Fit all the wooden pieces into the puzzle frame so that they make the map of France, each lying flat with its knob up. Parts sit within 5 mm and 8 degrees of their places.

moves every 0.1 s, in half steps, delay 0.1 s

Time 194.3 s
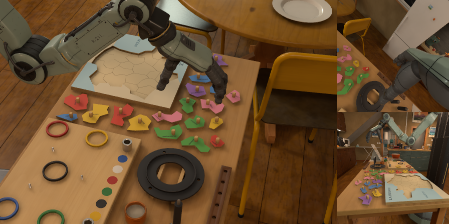C543 R520681465500600500600500493115t519487648i527625649m505626650r484626645e424677481

hold
Rm500498500
Ri497500500m500477498r500488501
Ri495500500m501448482r500451492
Ri494500499m502437455r502431465
Ri495500499m502457451r503444438
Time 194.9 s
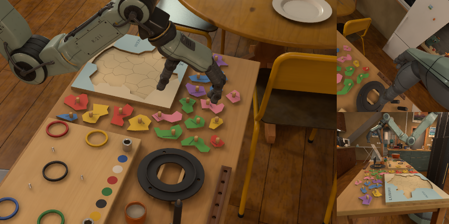C543 R520681465500600500600500493097t519487648i523624649m506582638r483588642e424677481

Rm502483467r504476447
Rm501496487
Rm500498492r500499493
Ri500501500m500499494r500500498
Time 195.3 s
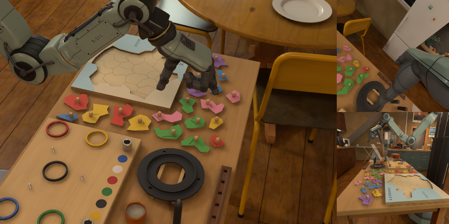C543 R520681465500600500600500493080t520487647i520620650m508553594r487549581e424677481

R502502501500502500500t500503501i500498500r500500499
R501508503500504500500t500507501i500494500
R501512506500506500500t500510501i500492500
R503514507500508500500t500510500i500491499
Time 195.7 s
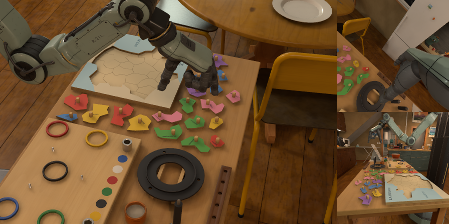C543 R520683466500600500600500491072t520493649i520615650m508552589r487549580e423678482

R505518508500510500500t500510500i500491500
R505524510500512500500t500510500i500490500
R504528512500516500500t500510500i500490500
R506534513500518500500t500511500i500489500
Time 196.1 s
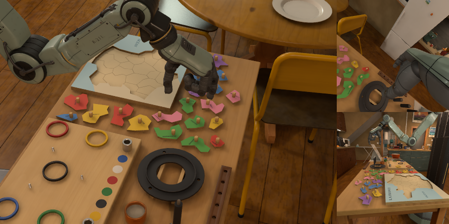C543 R521687468500600500598500482052t520506649i520602650m508552589r487549580e422679485

R508538517498520499500t500511500i500490500
R510544518498524499500t500510500i500489500
R509550520500528500500t500510500i500489500
R510550521500528500500t500510500i501489500
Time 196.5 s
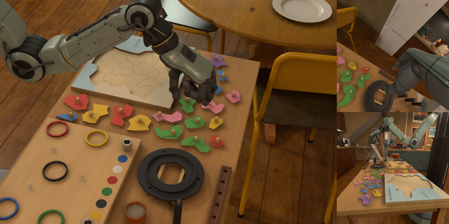C543 R523696471500600500594500465032t520519649i520588650m508552589r487549580e419682490

R509550523500528500500t500510500i501490500
R509550523498528499500t500510500i501495500
R509550520498528499500t500503500i500499500
R510548518500526500500t500503499i500494499m500501499r500500499
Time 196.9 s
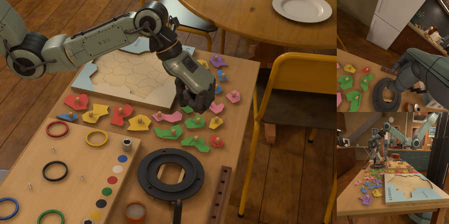C543 R525708476500600500584500445015t520531649i521578650m508552589r487549580e418683495

R509546520500526500500t500501500i500498500m500501500r499500500
R509546520498526499500t500504500
R510546518498524499500t500504500m500500501
R510544518500524500500t500503499i500496499r501500500
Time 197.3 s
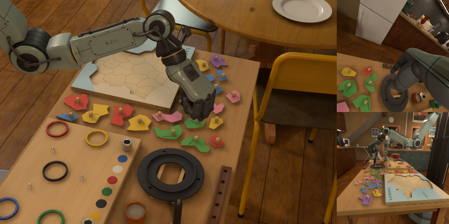C543 R527719480500600500571500430011t520534649i521576650m508553589r486548580e419682499

R508544517500524500500t500501500i499500500
R508542517500524500500i500501500
R506540516500522500500
R505538515500520500500i500501500
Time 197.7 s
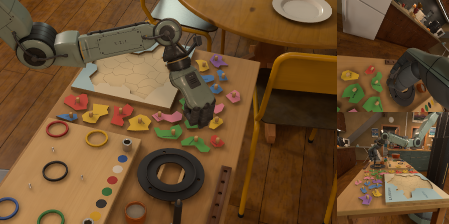C543 R529728484500600500557500418009t520536649i521575650m508553589r487549580e423679502

R505532510498518499500
R505528510500516500500
R503526509500512500500
R503522507500510500500
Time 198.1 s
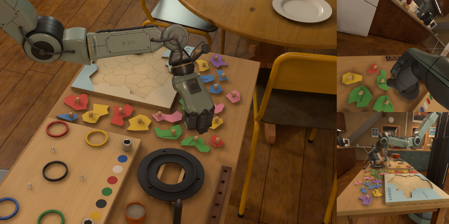C543 R530735487500600500545500411009t520536649i521576650m508553590r487549580e427676504

R502518504500510500500
R503514502501508498500
R501512503501506498500
R499510502500506500500
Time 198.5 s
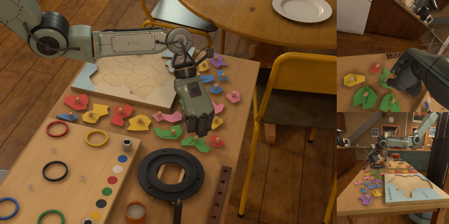C543 R531740488500600500539500408009t520536649i521576650m508553590r487549580e429674505

R500510500
R502508501500502500500
R500506500
R500504500
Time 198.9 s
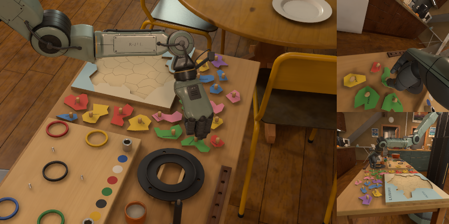C543 R531742488500600500536500407009t520536649i521576650m508553590r487549580e431673506

R500504500
R500502500
hold
hold
hold
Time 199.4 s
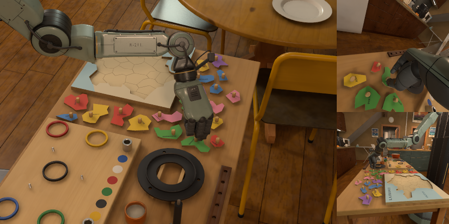C543 R531742488500600500536500407009t520536649i521576650m508553590r487549580e431673506

R499508502
R496518502
R497520501
R500518500t500502500i500499500
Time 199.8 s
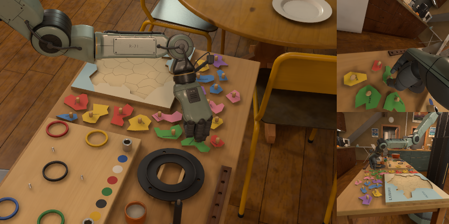C543 R530745488500600500536500407009t520536649i521576650m508553590r487549580e431673506

R500514500t499505500i500496500
R500510500
Rt500505500i501496500
Rt500504500i500496500
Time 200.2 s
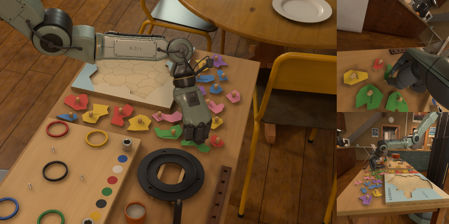C543 R530748488500600500536500407002t519541649i521572650m508553589r487549580e431673506

Rt500504500i500496500
Rt500501500i500499500
R500498500t501504498i501496498m500500499r500500499
R500488500t501508497i501492497m500500496r500500496
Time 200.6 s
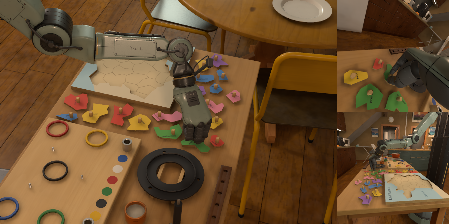C543 R530748488500600500536500407000t519542649i522570650m508553589r487549579e431673506

R499474502t501510497i501491497
R492460512498498499500m500500496r500500496
R485452526497494501500m500500496r500500497
R470462557497490501500m500500496r500500497
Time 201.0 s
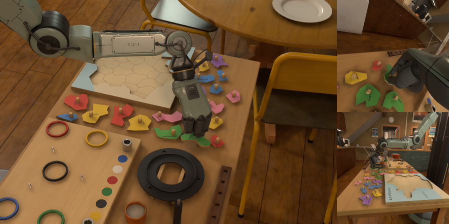C543 R529739491500600499538499408000t519544648i522570650m508553584r487549574e428676507

R455478585498490499500m500500496r500500497
R445492600497488501500m500500496r500501497
R444498606497488501500m500500496r500501497
R444502606499488502500
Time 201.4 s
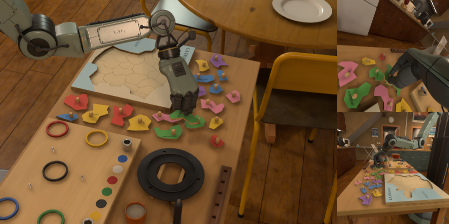C543 R518736512502600497546497411000t519544648i522570650m508553579r487550570e416683514

R442504605501488503500m500501497r499501498
R442502605502488501500
R444502606502486501500
R447502601501488503500r500501499
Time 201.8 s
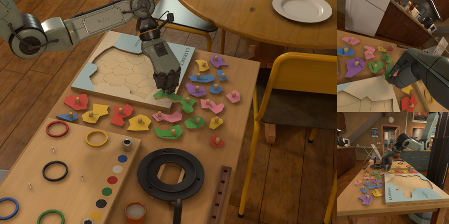C543 R505736535501600497555497417000t519544648i521570650m508554576r486551568e407686520

R450502592501490503500
R459504578502490501500
R467510562502492501500
R478518541500494500500
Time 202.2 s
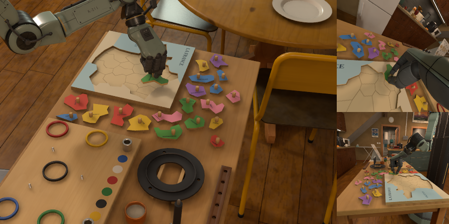C543 R495738552501600497561497421000t519544648i521570650m508554576r486551568e403687526

R488522523500496500500
R494520510
R498516503
R500508500502500501500
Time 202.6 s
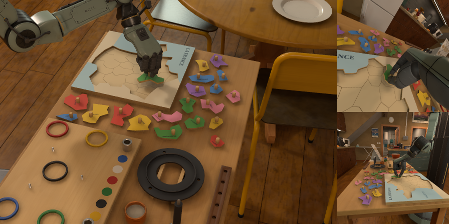C543 R494742556501600497562497422000t519544648i521570650m508554576r486551568e402687527

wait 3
R500500500
hold
hold
R499502502498500499500
R497506501497502498500
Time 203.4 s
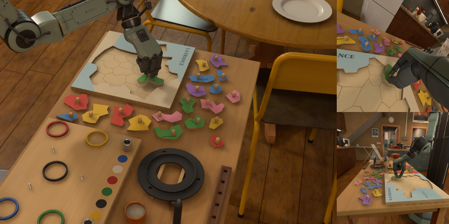C543 R494742556501600497562497422000t519544648i521570650m508554576r486551568e402687527

R498510499
R500510500
R500510500
R500510500
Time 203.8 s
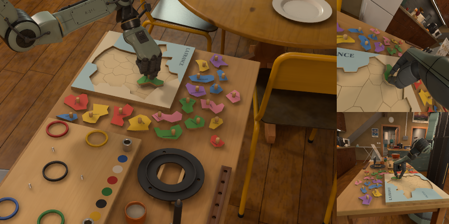C543 R493744556502600496561496421000t519544648i521570650m508554576r486551568e402686527

R500508500
R500506500
hold
hold
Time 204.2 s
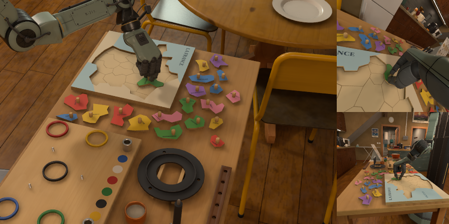C543 R493746556502600496561496421000t519544648i521570650m508554576r486551568e402686527

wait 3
Rt501504499i501496499
R500500500500498500500t500499500i500499500
Ri500501500
hold
Rt500499500i500501500
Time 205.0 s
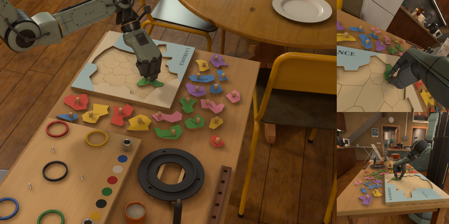C543 R493746556502600496562496422001t519542648i521571650m508554576r486551568e402687527

Ri500501500
Rt500496500i499504500
hold
Rt500497500m500500502r500499504
R500496500m500498508r500499506
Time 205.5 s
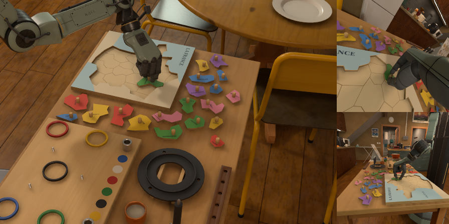C543 R493746556502600496562496422006t519539648i521574650m508554576r486551568e402687527

R500482500t501499500m500499505r500499506
R507470497502498501500m500499508r500499506
R522462488502496501500t500499500m500500506r500499505
R545460474503496502500m500500506r500499504
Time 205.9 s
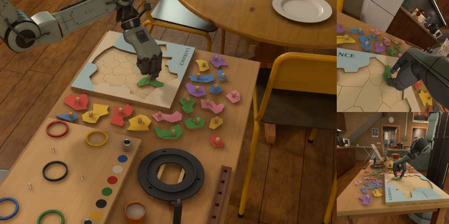C543 R495741555501600497563497422007t520537648i521576650m508552585r486549576e403686526

R576474459505492503500
R598490447503490502500r500499502
R607498441502490501500
R609498442500490500500m500500501
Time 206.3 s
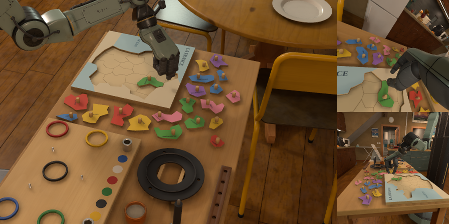C543 R512737545499600499567500426008t519537648i521576650m508552589r486548580e415681524

R605498444501490498500
R596500447502490497500
R580508457499492497500
R561512468499494497500
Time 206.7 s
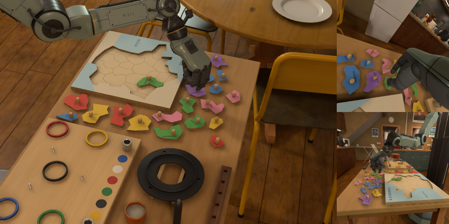C543 R534737534499600500573501431008t519537648i521576650m508552590r486548580e431670522

R536518481
R518522490499498497500
R507518497499498497500
R500512500
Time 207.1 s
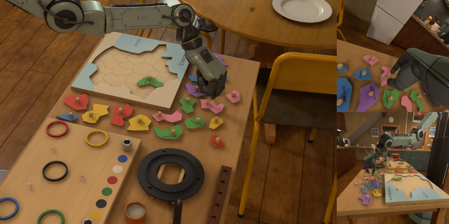C543 R542741530499600500575500433008t519537648i521576650m508552590r486548580e436665521

R500506500
hold
hold
hold
hold
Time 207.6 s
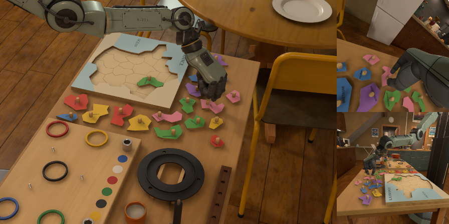C543 R542742530500600500575500434008t519537648i521576650m508552590r486548580e436665521

R500510500
R500518500
R500520500
R500520500t500501500i500498500
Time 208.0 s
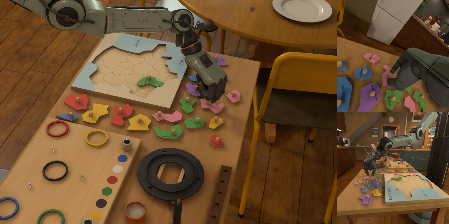C543 R542745530500600500575500434008t519537648i521576650m508552590r486548580e438663522

R500516500t500504500i500495500
R500508500
Rt500504500i501495500
R500500500t500503500i501495500
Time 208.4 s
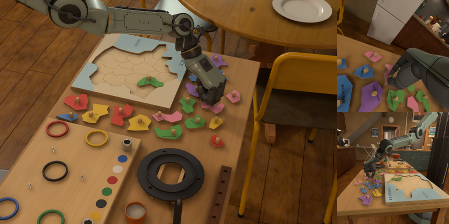C543 R542748530500600500575500434002t519541648i521571650m508552590r486548580e439662522

Rt500503500i501495500
Rt500502499i500497499r500500499
Rt501506498i501494497m500500497r500501497
R500490500t501510497i501491496m500499496r500500496
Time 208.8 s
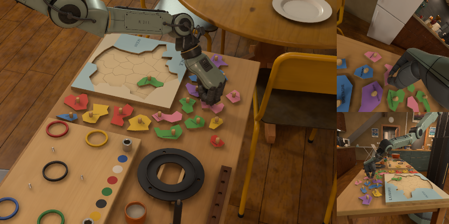C543 R542748530500600500575500434000t519541648i522568650m508552589r486548579e439662522

R500476500500498500500m500500496r500500496
R498468503500488500500m500500496r500500497
R494466506500476500500m500500496r500500497
R486468515500466500500m500500496r500501497
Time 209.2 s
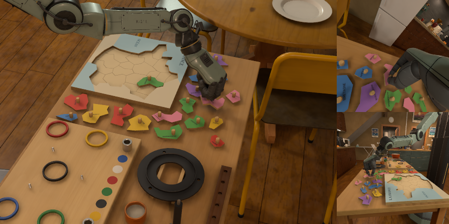C543 R541741530500600500581500441000t519542648i522568650m508552583r486548574e433668520

R477474525499458497500
R468482534499450497500m500500496r500501497
R461488546501440498500
R456494553501434498500m500500497r500501497
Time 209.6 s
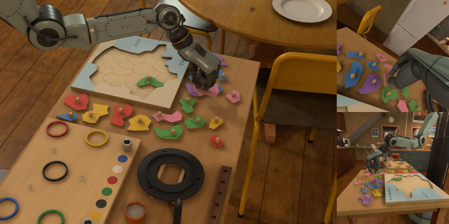C543 R535737538502600499597498476000t519542648i522568650m508552579r486550570e421679516

R454500553501432498500m500501498
R454502553502432501500
R455502552502434501500m500501498r500501498
R456500550502434501500
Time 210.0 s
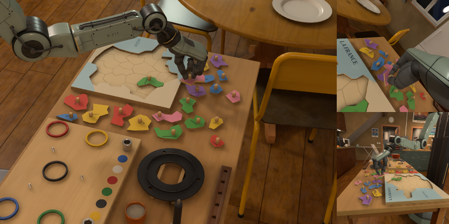C543 R524736550503600500596497527000t519542648i522568650m509553576r486551568e413685513

R455502552503434502500
R454502553503432502500
R452502557502428501500
R450502559501426503500
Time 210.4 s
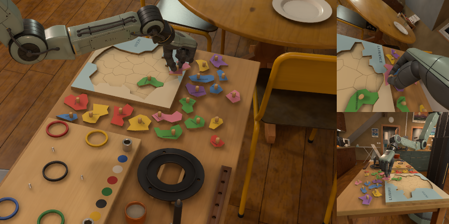C543 R514736562503600501570497572000t519542648i522568650m509554575r486551567e412685512

R448502562502422504500
R446500565502420504500
R447502564502422504500
R449502560501426503500
